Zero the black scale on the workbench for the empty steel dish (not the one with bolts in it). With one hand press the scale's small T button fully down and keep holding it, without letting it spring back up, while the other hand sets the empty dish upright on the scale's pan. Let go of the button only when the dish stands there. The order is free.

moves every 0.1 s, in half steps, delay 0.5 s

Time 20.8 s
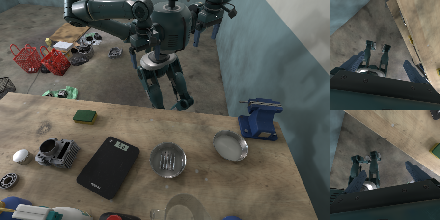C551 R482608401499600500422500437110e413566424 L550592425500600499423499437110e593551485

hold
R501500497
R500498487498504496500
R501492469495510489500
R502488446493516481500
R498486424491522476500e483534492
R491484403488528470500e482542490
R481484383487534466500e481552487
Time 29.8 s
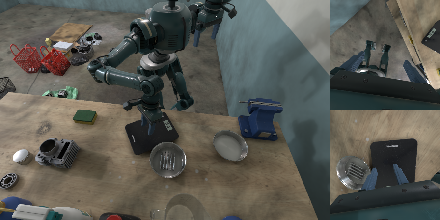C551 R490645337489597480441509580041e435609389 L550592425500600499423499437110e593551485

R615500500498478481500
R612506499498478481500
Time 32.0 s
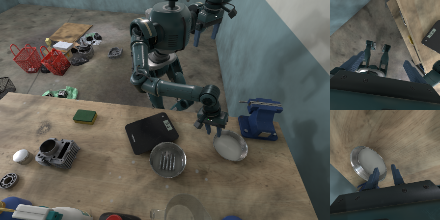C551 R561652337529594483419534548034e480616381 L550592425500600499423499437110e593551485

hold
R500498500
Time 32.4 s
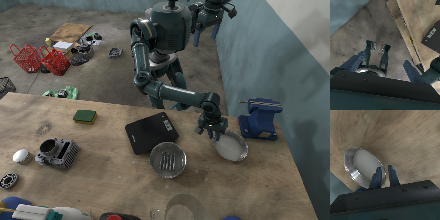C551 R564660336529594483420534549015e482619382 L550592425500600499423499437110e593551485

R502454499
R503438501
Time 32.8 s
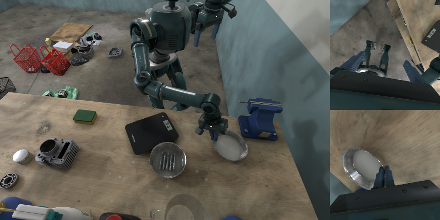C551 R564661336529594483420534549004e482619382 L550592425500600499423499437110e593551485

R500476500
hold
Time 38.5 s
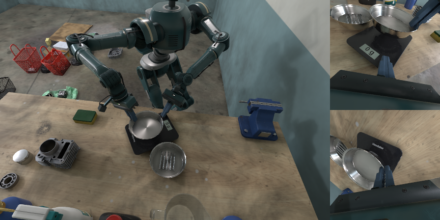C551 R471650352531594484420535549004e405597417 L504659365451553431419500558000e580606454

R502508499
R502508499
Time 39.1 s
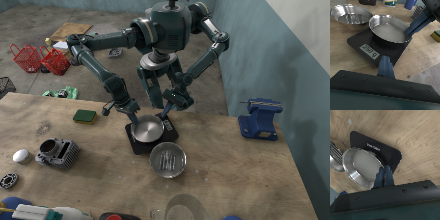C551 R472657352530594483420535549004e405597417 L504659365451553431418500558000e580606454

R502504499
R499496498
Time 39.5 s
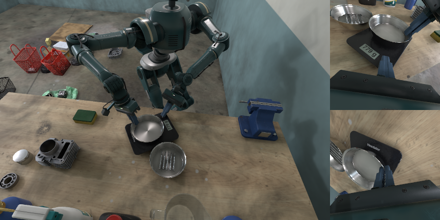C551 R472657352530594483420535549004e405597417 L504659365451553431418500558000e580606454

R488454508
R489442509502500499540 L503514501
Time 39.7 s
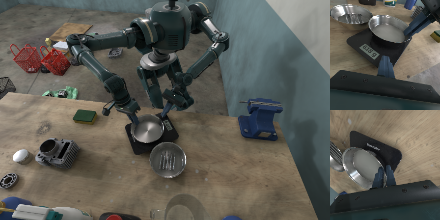C551 R472657352530594483420534549014e405598417 L504659365451553431418500558000e580606454

R512434512505506502540 L505498506
R540438515508514507540 L511478515503500497540
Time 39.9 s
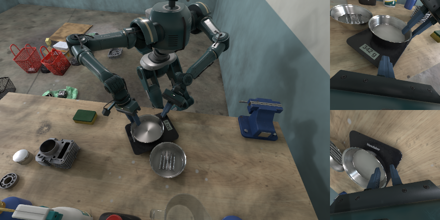C551 R472657353530594483420534549028e405598417 L504659365451553431418500558000e580606454

R566454514511522510540 L521454526502500499540
R578472512514526511540 L529440539502500499540
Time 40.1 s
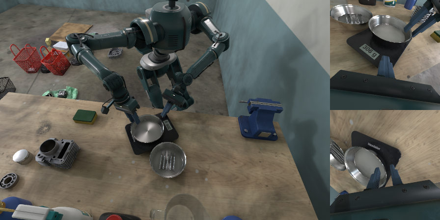C551 R471654353530594483420534549028e404597418 L504659365451553431418500558000e580606454

R586490511515528513540 L536440550502500499533
R587502508513528514540e587550412 L542444558500500500500
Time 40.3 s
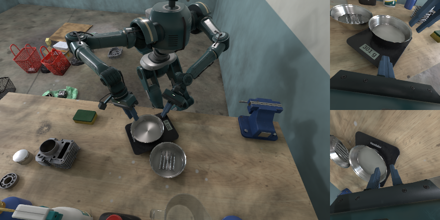C551 R470648354530594483420534549032e403596420 L504659365451553431418500558000e580606454

R587512506512530512533 L545446565
R587520506512530512500 L550448570
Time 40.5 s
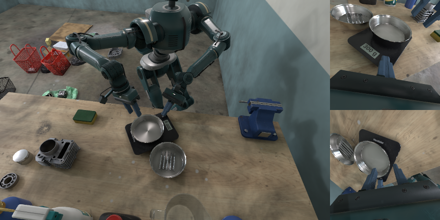C551 R472642355528595484421532552045e405598416 L504658366451554431418500558000e582604455

R585532507515528513500 L550454570
R580538507514528511500e588518457 L549460568
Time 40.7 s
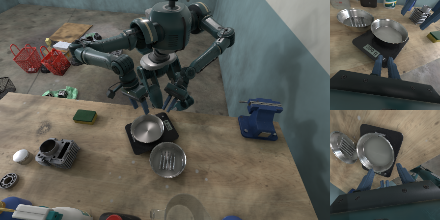C551 R482637357521597486426525563068e411602408 L508651370452554431418500558021e587600457

R571544505511526510500e570504470 L544466563
R557544505509522509500e556500479 L538472555
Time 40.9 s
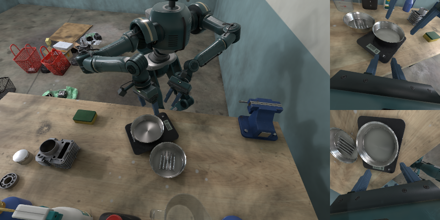C551 R491637358515598489432518571086e420608398 L512645376452554431418500558039e594595460

R543540502e538498487 L528478542
R530532499503504501500e523504494 L520486530
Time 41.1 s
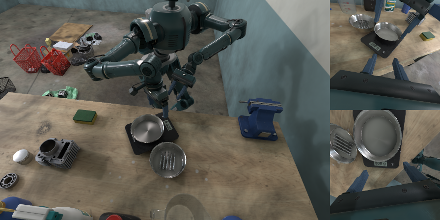C551 R501639359510599492440513579104e431612391 L517639383452554431418500557045e602592465

R515520500e510504498 L509492516
R509512500e500500500 L504500505
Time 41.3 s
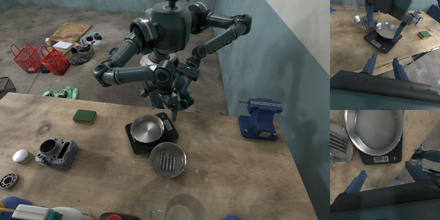C551 R507642359506600495446507584110e440614386 L521636389452554431418500557045e608589471

hold
hold
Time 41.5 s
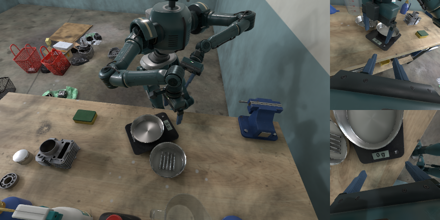C551 R515647360500600499455501589110e447614384 L526632397452554431418500557045e613586476

hold
R497522499
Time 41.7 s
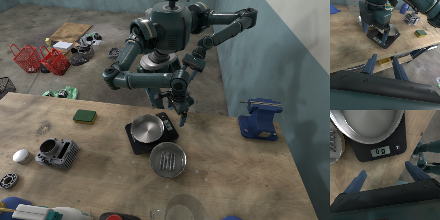C551 R519651360499600500457500590110e450614383 L529630400452554431418500557045e616584479

R497544497
R497552497
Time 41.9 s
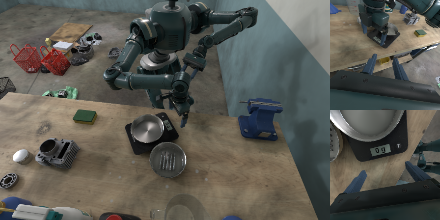C551 R520652360500600500457500590110e450614383 L529630401451554431418500558045e616584480

R497546497
R497538499
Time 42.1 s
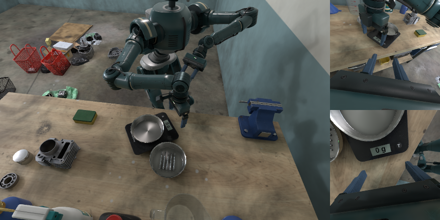C551 R520652360500600500457500590110e450614383 L529630401451554431418500558045e616584480

R497526499
R491514495
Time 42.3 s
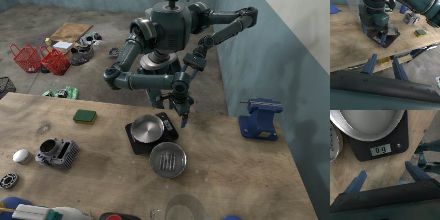C551 R520654360500600500457500590110e450615383 L529630401451554431418500558045e616584480

R482504490
R469500486
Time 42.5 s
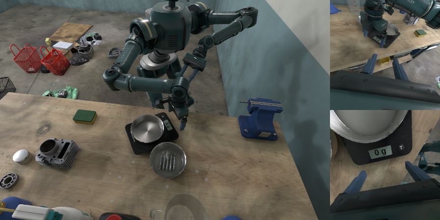C551 R520658360500600500457500590110e449616384 L529630401451554431418500558045e616584480

R459498483500498500500
R442500483498490501500
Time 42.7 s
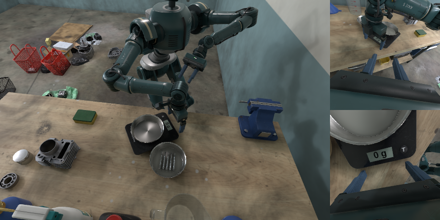C551 R519664360500600500456500590110e448618384 L529630401451554431418500558045e616584480

R432500485498482501500
R423500485498476501500
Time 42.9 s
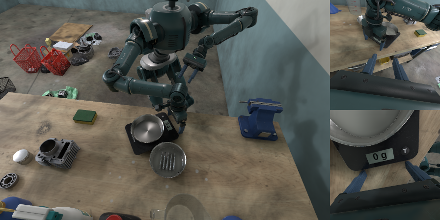C551 R518665359500600500456500590110e448618384 L529630401451554431418500558045e616584480

R416500481499474503500
R415500478499472503500
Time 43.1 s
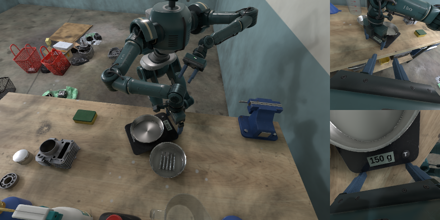C551 R516665358501600501456500590110e446618385 L529630401451554431418500558045e616584480

R418500474498472501500
R420500469498472501500
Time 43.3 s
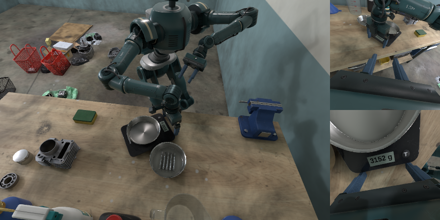C551 R511665357501600501453500589110e442617386 L529630401451554431418500558045e616584480

R422498463498474501500
R423500461498474501500
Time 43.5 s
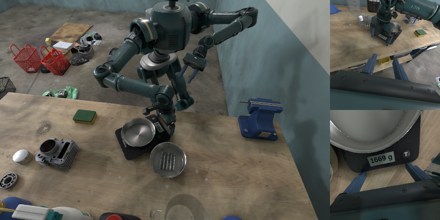C551 R506665356501600500448500586110e436616389 L529630401451554431418500558045e616584480

R424500458498472501500
R428500454498472501500
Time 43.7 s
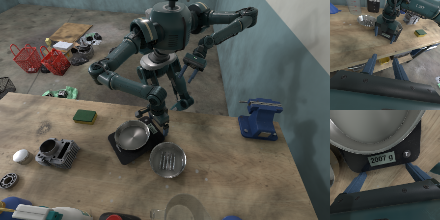C551 R496665354501600501438500578110e431614391 L529630401451554431418500558045e616584480

R431500450498474501500
R436500452498476501500
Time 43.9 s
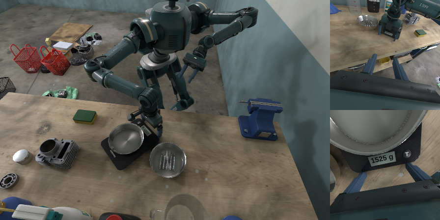C551 R488665351501600500430500572110e426613394 L529630401451554431418500558045e616584480

R445500457498478501500
R459500464498482501500
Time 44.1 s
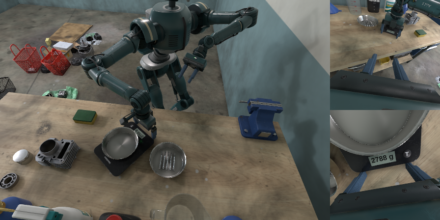C551 R481665347501600500424500565110e423611396 L529630401451554431418500558045e616584480

R472500473498488501500
R489494490
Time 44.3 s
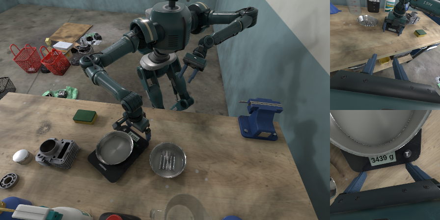C551 R474665343501600500418500557110e421610398 L529630401451554431418500558045e616584480

R501486506498496501500
R510470522
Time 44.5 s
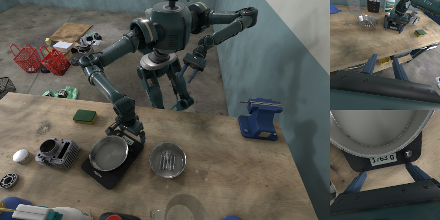C551 R469665340501600501414500551110e421610398 L529630401451554431418500558045e616584480

R515454533
R518440538
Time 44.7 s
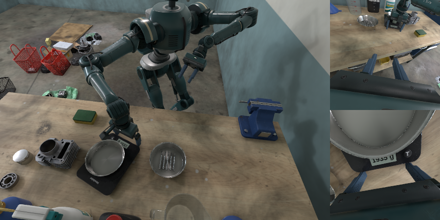C551 R464665336500600500411500545110e421610398 L529630401451554431418500558045e616584480

R519434542
R521430545
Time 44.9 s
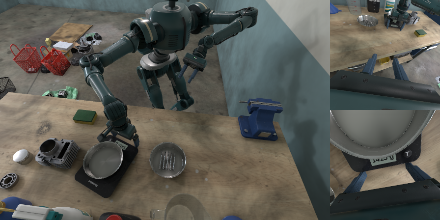C551 R462665334500600500409500542110e421610398 L529630401451554431418500558045e616584480

R522432547
R521442545
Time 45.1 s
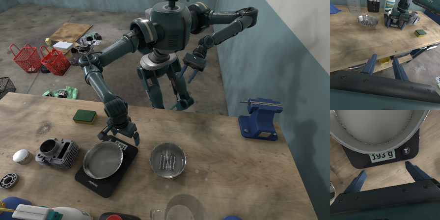C551 R463662336500600500409500541110e420610398 L529630401451554431418500558045e616584480

R518454540
R514466531
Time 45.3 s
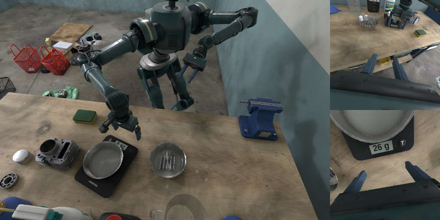C551 R464656340500600500409500541110e419608400 L529630401451554431418500558045e616584480

R511478524
R506488513
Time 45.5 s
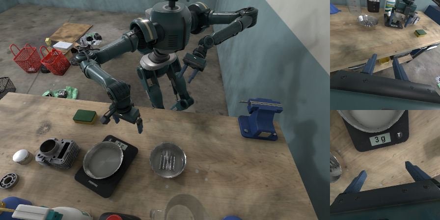C551 R467649344500600500409500541110e418607401 L529630401451554431418500558045e616584480

hold
hold
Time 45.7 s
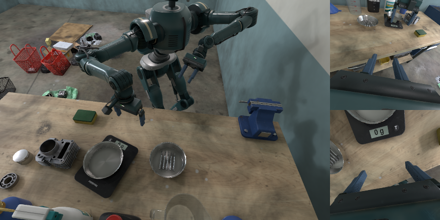C551 R469642349500600499409500541110e417606401 L529630401451554431418500558045e616584480

R500502500
hold
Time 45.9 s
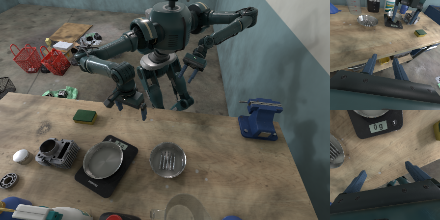C551 R470638353500600499409500541110e417606402 L529630401451554431418500558045e616584480

hold
hold
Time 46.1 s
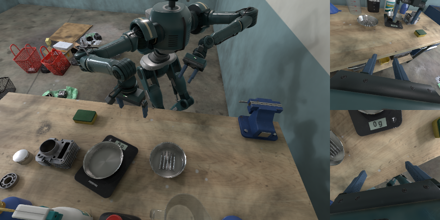C551 R471637354500600499409500541110e417605402 L529630401451554431418500558045e616584480

hold
hold
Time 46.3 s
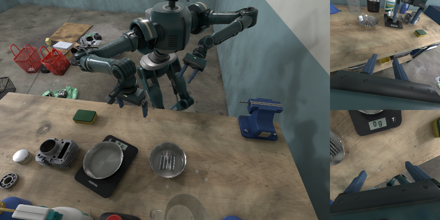C551 R471636354500600500409500541110e417605402 L529630401451554431418500558045e616584480

hold
hold
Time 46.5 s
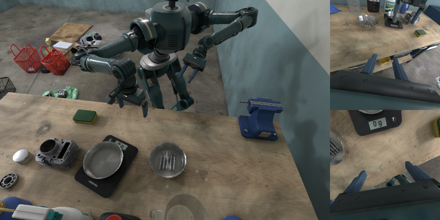C551 R471637355500600500409500541110e417605402 L529630401451554431418500558045e616584480

hold
hold
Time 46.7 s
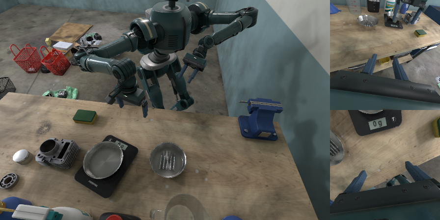C551 R471637355500600500409500541110e417605402 L529630401451554431418500558045e616584480

hold
hold
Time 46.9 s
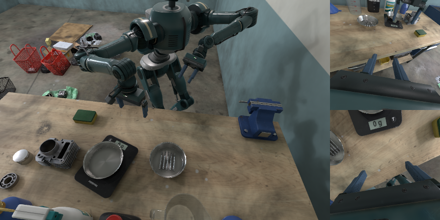C551 R471637355500600500409500541110e417605402 L529630401451554431418500558045e616584480

done
